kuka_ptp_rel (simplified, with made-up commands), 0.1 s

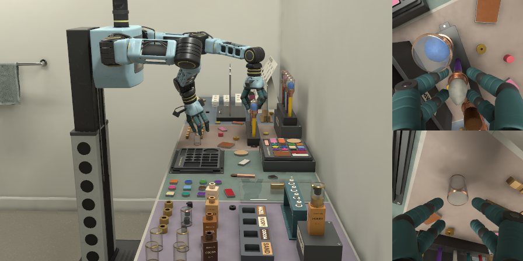R joints 92 14 -121 117 55 -59 -3, 367 23 887, 29 17 -94, -50 87 0, 39, tips 19 -27 131, 19 27 131, -19 27 131, -19 -27 131. L joints 87 10 -95 51 91 -83 18, 595 81 974, 0 0 -100, -92 38 0, 24, tips 18 20 131, 19 -20 131, -19 -20 131, -19 20 131. Torso joints 760. Base. Camera 487 -1909 1424, -7 96 -27, 100 7 -2

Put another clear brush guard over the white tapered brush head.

R: PTP_REL {A1 -0.12, A2 -0.06, A3 -0.02, A4 -0.12, A5 -0.09, A6 0.01, A7 0.01}
R: GRIP(38.7)
L: PTP_REL {A1 0.02, A2 0.07, A3 0.00, A4 0.13, A5 0.00, A6 0.00, A7 0.05}
L: GRIP(23.7)
